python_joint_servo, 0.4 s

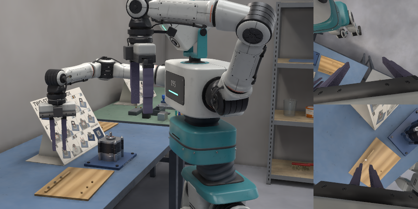R joints 97 29 -96 78 -83 89 138, 540 -160 988, 0 0 -100, -100 -1 0, 25. L joints -6 135 35 107 -40 95 -143, 337 284 1225, 0 0 -100, 0 100 0, 128. Torso joints 393. Base. Camera 610 1371 1450, -27 -94 -20, -96 28 0
right.servo_j([1.694, 0.504, -1.670, 1.364, -1.452, 1.554, 2.412])
right.gripper.move(0.025)
left.servo_j([-0.111, 2.354, 0.614, 1.872, -0.698, 1.663, -2.497])
left.gripper.move(0.128)
torso.move(0.393)
base.move(0.000, 0.000, 0.000)

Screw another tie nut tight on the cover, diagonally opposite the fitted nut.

right.servo_j([1.649, 0.507, -1.687, 1.373, -1.483, 1.507, 2.418])
